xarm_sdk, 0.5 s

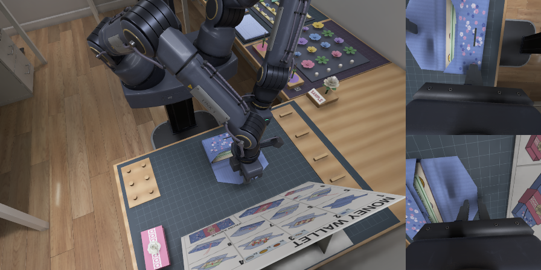R 554 42 17, 10 -1 -100, 99 -5 10, 20. L 402 129 32, -1 -26 -97, -100 4 0, 0. Base. Camera 799 -152 694, -54 16 -82, 38 92 -7
right.set_servo_cartesian([554.0, 42.0, 16.8, 174.5, 0.0, 86.8])
right.set_gripper_position(155)
left.set_servo_cartesian([401.6, 128.7, 32.1, -179.9, -15.0, -92.4])
left.set_gripper_position(0)
base.move(0.0, 0.0, 0.0)

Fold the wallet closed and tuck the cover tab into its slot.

right.set_servo_cartesian([548.7, 42.3, 14.0, 175.9, 0.1, 86.9])
right.set_gripper_position(152)
left.set_servo_cartesian([400.4, 128.1, 23.5, -180.2, -15.0, -92.3])
